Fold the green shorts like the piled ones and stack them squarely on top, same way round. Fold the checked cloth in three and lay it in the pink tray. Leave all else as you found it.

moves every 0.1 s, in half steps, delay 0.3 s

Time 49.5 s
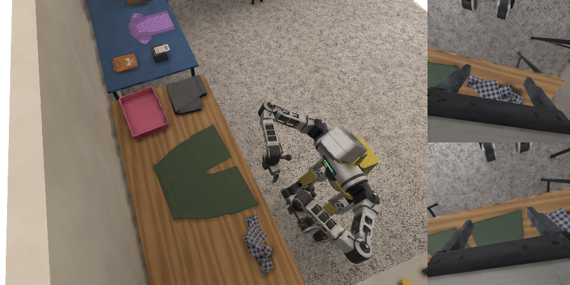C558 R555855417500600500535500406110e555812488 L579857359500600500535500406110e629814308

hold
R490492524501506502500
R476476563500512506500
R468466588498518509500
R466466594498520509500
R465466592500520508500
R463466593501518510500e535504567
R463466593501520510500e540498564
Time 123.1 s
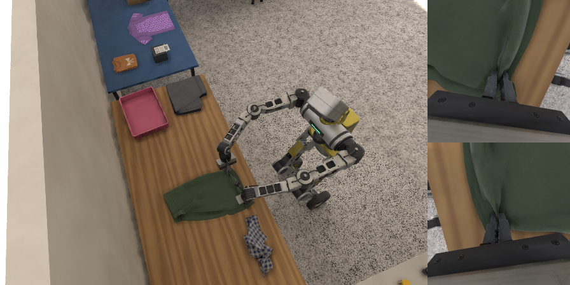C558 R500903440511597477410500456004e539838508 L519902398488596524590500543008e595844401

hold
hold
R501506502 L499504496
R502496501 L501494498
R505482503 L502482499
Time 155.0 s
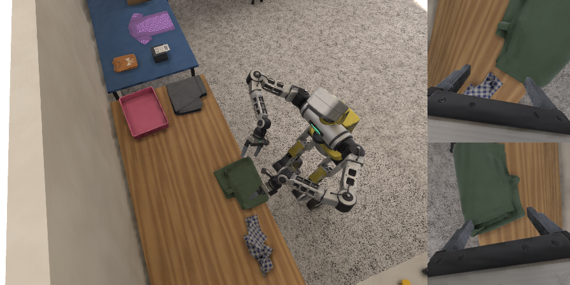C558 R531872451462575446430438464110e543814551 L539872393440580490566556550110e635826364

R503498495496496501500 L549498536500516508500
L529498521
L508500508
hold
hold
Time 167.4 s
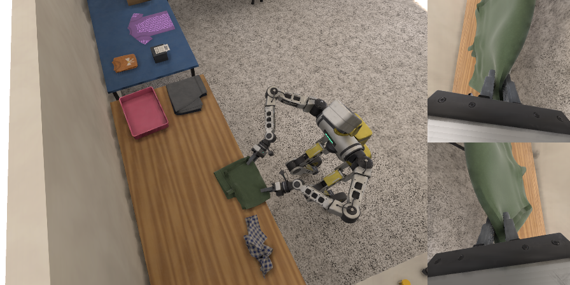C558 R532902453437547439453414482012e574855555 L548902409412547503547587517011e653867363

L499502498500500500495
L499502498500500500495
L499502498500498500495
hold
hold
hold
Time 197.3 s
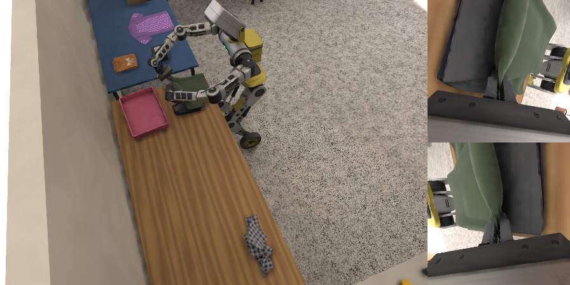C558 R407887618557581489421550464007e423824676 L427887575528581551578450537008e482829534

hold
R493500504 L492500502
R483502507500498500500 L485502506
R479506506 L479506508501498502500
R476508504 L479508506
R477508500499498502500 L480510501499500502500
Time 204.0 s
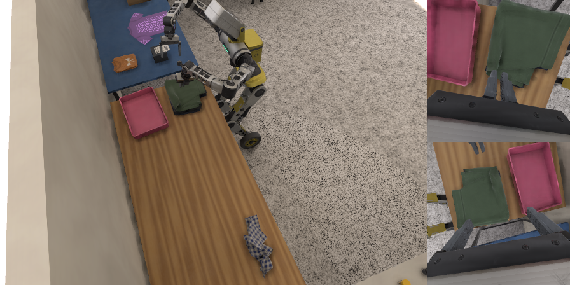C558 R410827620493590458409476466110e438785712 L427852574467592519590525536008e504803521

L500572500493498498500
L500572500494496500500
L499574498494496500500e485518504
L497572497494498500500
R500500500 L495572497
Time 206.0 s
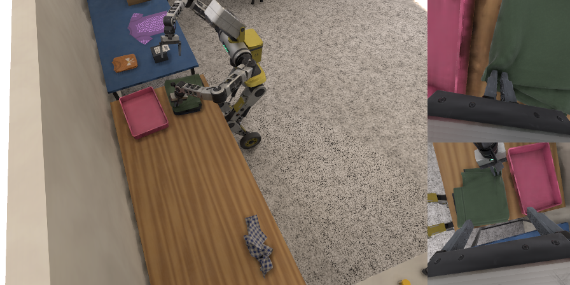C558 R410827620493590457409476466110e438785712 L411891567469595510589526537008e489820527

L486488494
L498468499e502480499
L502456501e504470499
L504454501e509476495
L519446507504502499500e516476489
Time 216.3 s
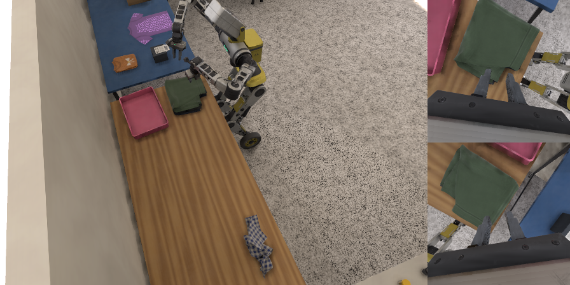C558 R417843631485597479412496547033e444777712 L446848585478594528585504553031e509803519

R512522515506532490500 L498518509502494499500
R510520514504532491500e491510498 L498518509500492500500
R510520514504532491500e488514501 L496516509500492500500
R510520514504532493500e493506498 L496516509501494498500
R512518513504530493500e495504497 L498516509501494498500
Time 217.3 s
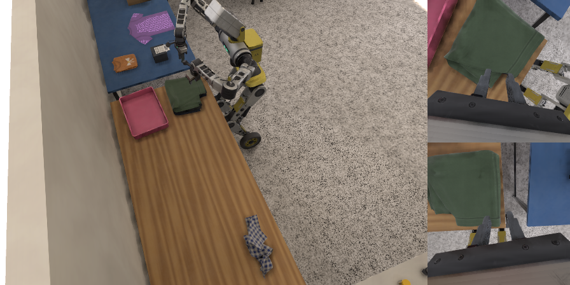C558 R423854639492600494454502589033e441780711 L444857590477594526577502563031e504804521

R508514508503522495500e489516505 L498512507499494498500
R509514510503520495500e488520508 L498512507500496500500
R507512511503520495500 L498510507500496500500
R505508505501514496500 L499508502
R502504501501506498500
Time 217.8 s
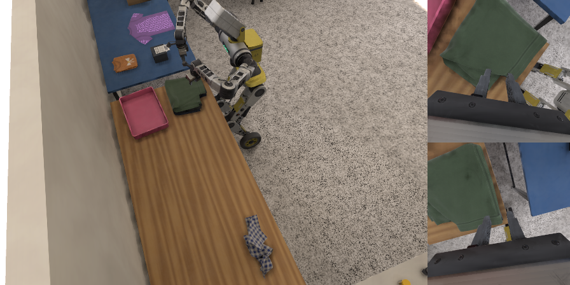C558 R426858642497600499476501597033e439782711 L443861592477594525574500567031e502805522

hold
hold
hold
B500500503
B499500510
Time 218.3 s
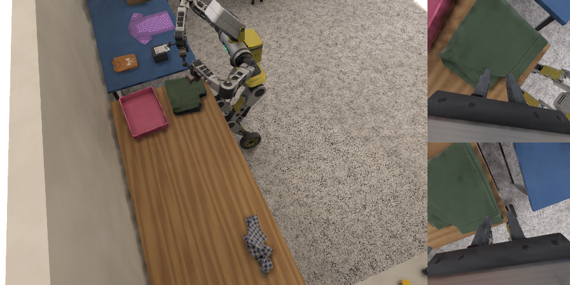C558 R427860643500600500484500599033e439784711 L443862592476594525573500568031e501805522

B497500517
B496500524
B496500530
B495500537
B494500543
R502500499 L502500499 B494500549
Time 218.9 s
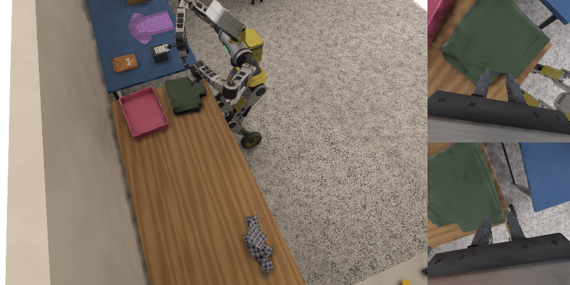C558 R427860639500600500479500598033e436783707 L447862589475594524570500572031e507805521

B493499555
R499500498 B492499560
B491499565
B491500569
B490500573
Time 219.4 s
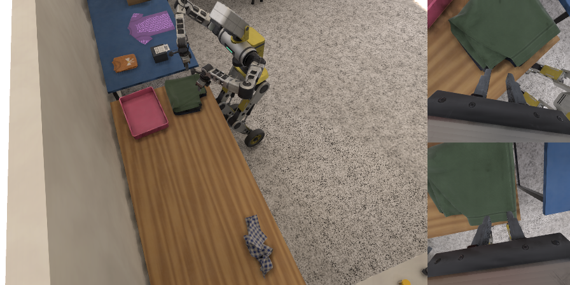C558 R432860623500600500463500593033e429783692 L459862577471594519557500582031e531805521

L502500499 B490499576
B489499579
R500500500 B489499582
L500500500500498500500 B489499584
B489499585
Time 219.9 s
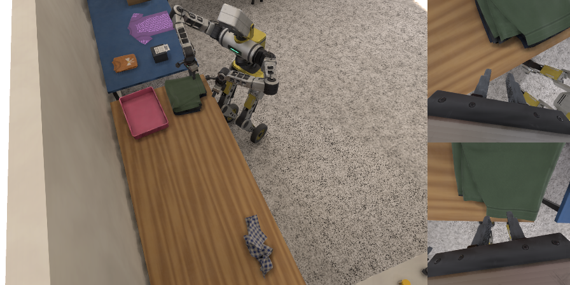C558 R445859601500600500440500580033e424783667 L483862564467594511533500594031e566806528

B488499585
B488499585
B489499585
B489499584
B489499582
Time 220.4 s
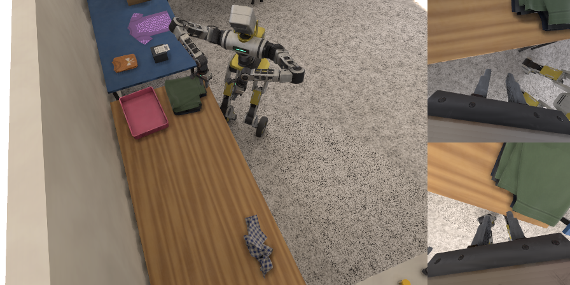C558 R467860580500600500418500558033e427783636 L514862557466594500502500600031e605805549

B489500579
B490500577
B490499574
B491499570
B491499565
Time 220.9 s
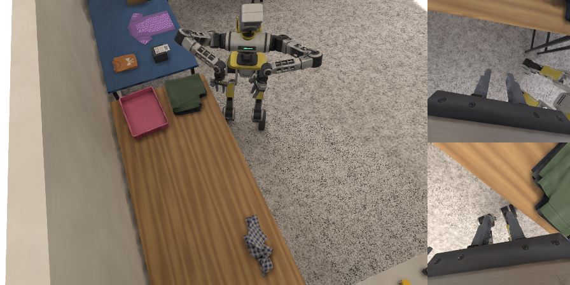C558 R494859567500600500405500530033e438783608 L546862560467594490471500596031e635805580

B492500560
B493500555
B494500550
B494499544
R498500501 L498500499 B495500538
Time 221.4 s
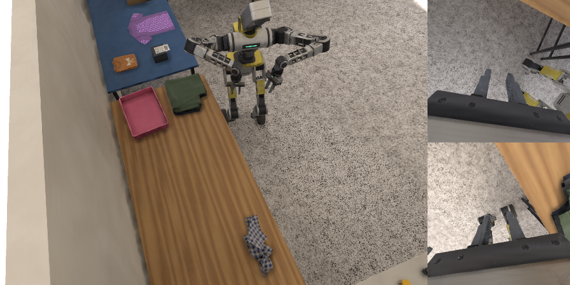C558 R518860563500600500400500505033e454783589 L571862570471594482447500585031e651805611

L498500499500502500500 B496500531
B497500525
B497500518
R498500501 B498500511
hold
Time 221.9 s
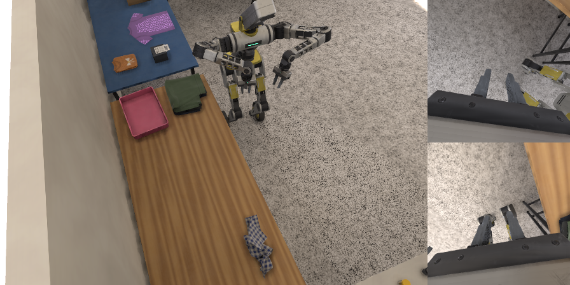C558 R533859564500600500401500489033e466783579 L584862578474594477435500576031e657806632

B503500500
B507500500
L499500498 B511500500
B515500500
B520500500
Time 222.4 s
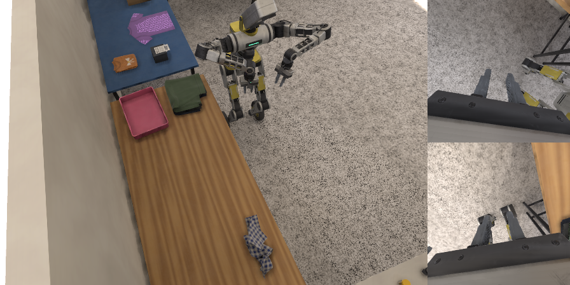C558 R536859564500600500401500485033e469783577 L587862580475594476433500574031e658806637

B525500501
B529500501
B532500500
B536500500
B540500500
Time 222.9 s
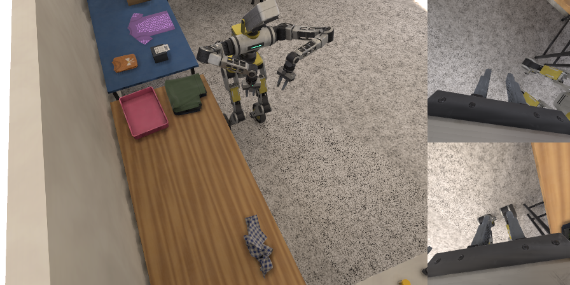C558 R539859556500600500401500485033e472783569 L590862572475594476433500574031e661806628

B544500501
B548500501
B551500500
B554500500
B557500501
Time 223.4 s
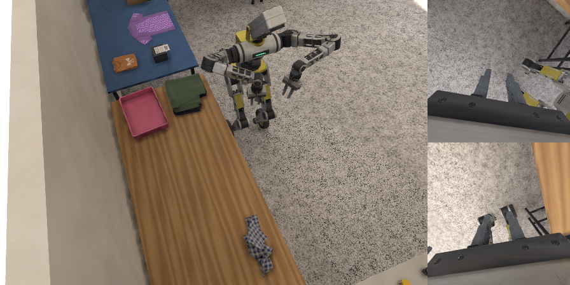C558 R546859537500600500401500485033e479783550 L597862553475594476433500574031e668806609

B560500501
B563500500
B566500500
B568500501
B569500501
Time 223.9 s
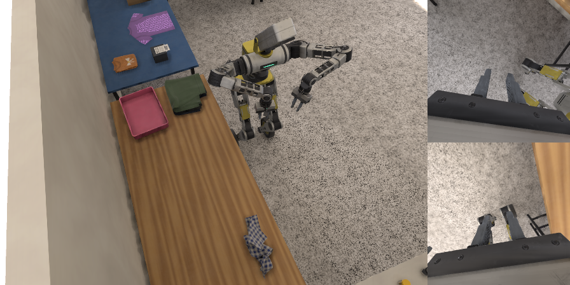C558 R557859509500600500401500485033e489783522 L607862525475594476432500574031e678806582

B571500501
B573500501
B574500501
B575500500
B575500500
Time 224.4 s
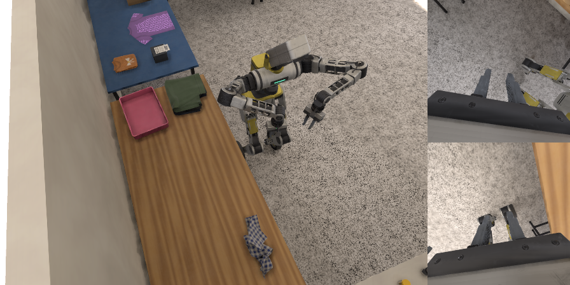C558 R570859474500600500401500485033e502783487 L620862491475594476432500574031e691806547

B576500501
B576500501
B577500501
B576500501
B576500501
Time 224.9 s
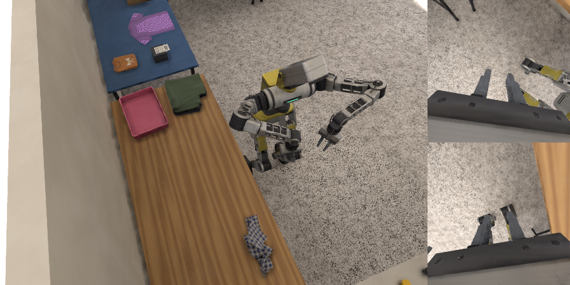C558 R584859436500600500401500484033e516783449 L634862453475594476432500573031e705806510

B575500500
B574500500
B572500501
B570500501
B569500501
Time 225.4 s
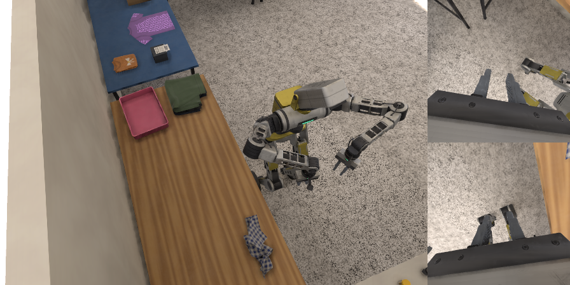C558 R599859398500600500401500484033e531783410 L649862414475594476432500573031e720806472

B567500500
B565500500
B562500501
B559500501
B556500501
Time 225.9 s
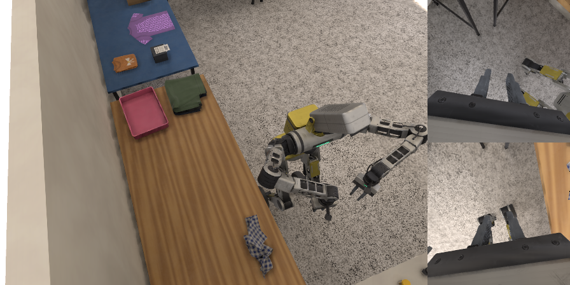C558 R612860363500600500401500484033e544783375 L663862379475594476432500573031e733806437

B553500500
B550500500
B547500500
B543500501
B539500501
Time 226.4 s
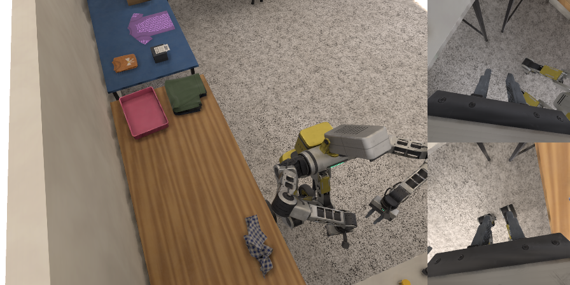C558 R624860333500600500401500484033e556783345 L674862350475594476431500573031e744806407

B535500500
B532500500
B528500500
B523500500
B518500500
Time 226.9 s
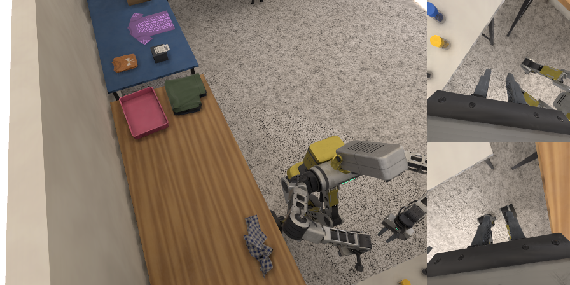C558 R632860312500600500401500483033e564783324 L682862329475594476431500573031e752806387

B514500500
B510500500
B506500500
B502500499
B500500495
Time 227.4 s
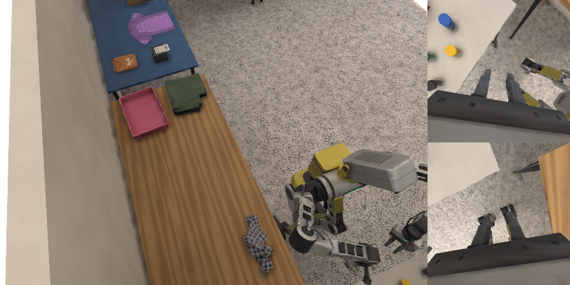C558 R636860301500600500401500483033e568783313 L686862318475594476431500573031e757806376

B500500488
B501500481
L500500500 B502500474
B503500468
R498500501 B504500461
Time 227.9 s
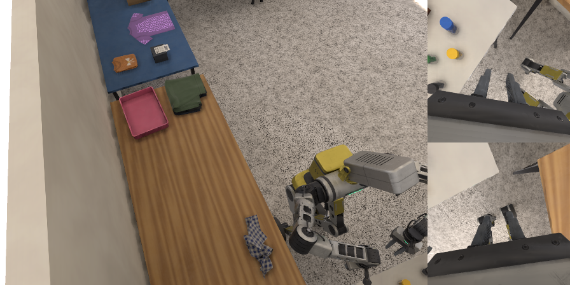C558 R635859300500600500401500485033e567783313 L685862316475594476433500574031e757806372

L498500499 B504500455
B504500450
R498500499500502500500 B504500445
B504500439
R500500500 B505500434
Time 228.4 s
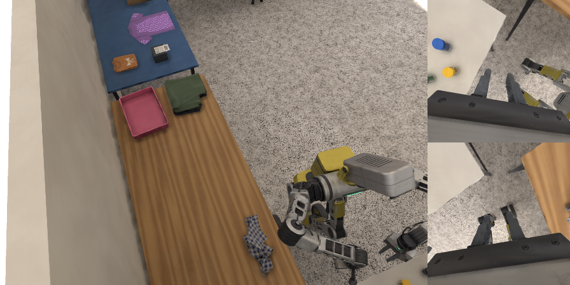C558 R622860300500600500400500498033e557784321 L674862309472594480443500582031e752805356

B505500430
R500500500 B505499427
B506499423
B506500420
B506500418
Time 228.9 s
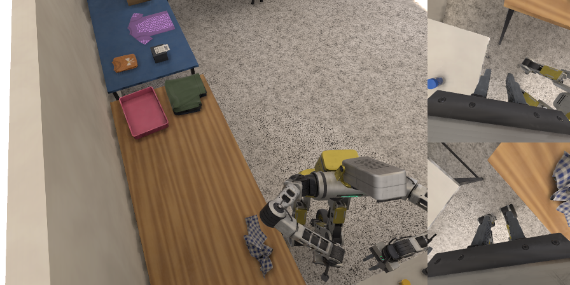C558 R600860304500600500402500522033e541784340 L653862301468594487463500593031e739805328

B506499416
B507499415
L498500501 B507500415
B506500415
B506499415
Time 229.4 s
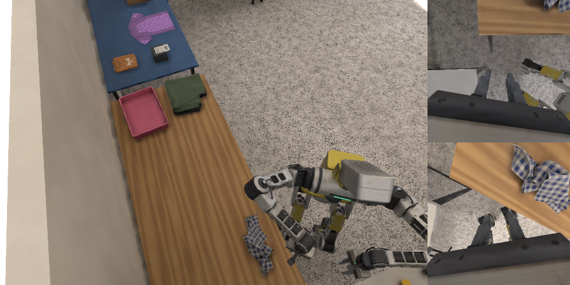C558 R573859316500600500413500550033e528784369 L623862298466594497492500600031e714805298

B506499415
B506500417
B506500419
B506500422
B506499425
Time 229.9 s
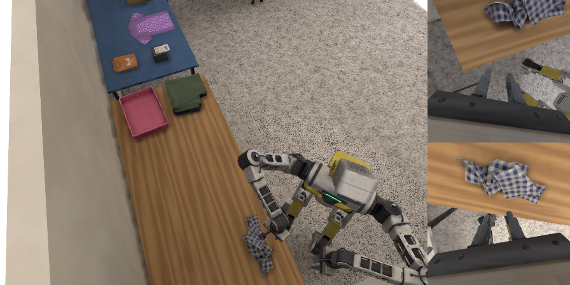C558 R550860338500600500434500575033e524784402 L591862305467594508524500597031e678805276

B505499429
B505500433
B505500438
B504500443
B504500448
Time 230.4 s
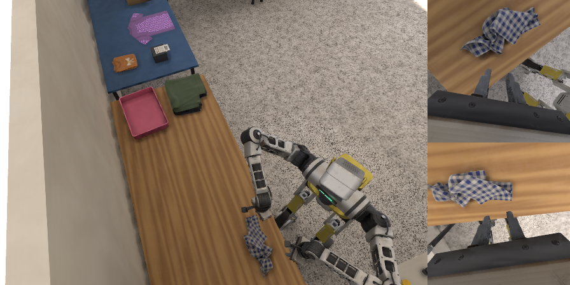C558 R536860363500600500458500591033e529784431 L566862319470594517551500586031e641805267

L502500499 B503500453
B503500459
B503500466
R501500498 B502500472
B501500479
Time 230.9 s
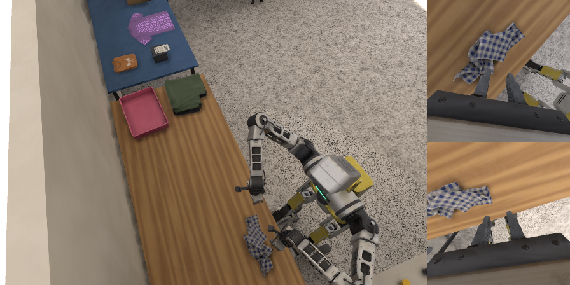C558 R531860382500600500477500597033e538784451 L551862333474594523568500574031e614805267

B501500485
L501500498 B501500492
hold
hold
hold
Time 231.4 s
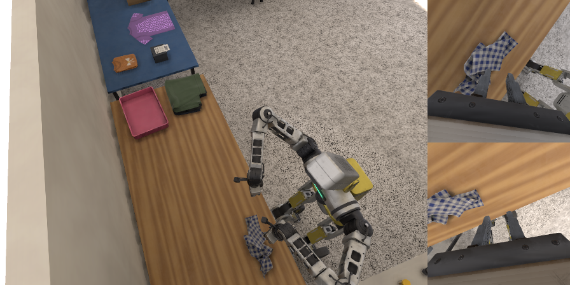C558 R530859391500600500487500599033e544783459 L546862341477594525575500567031e601806269

hold
L499520502497500497500
L500540506495500495500
L498556507492498494500
L498560507492498492500
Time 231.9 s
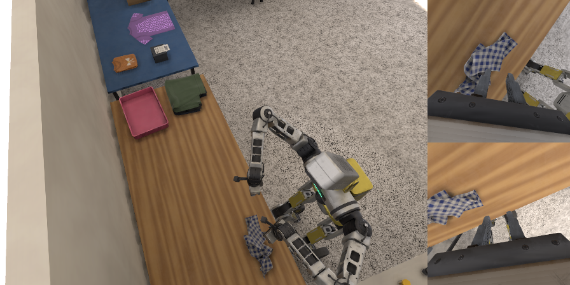C558 R530860392500600500487500599033e544783459 L546862341477594526575500566031e601806269

L500568506491500490500
L502572506491500490500
L501574502490498492500e468518521
L500572500490498494500
L498568501495500495500
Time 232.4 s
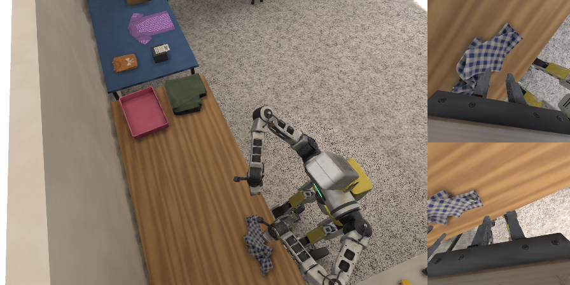C558 R530860392500600500487500599033e544783459 L545877343483597519574500567031e593810273

L498564499
L497556497500500500500
L497546497
L498526499
hold
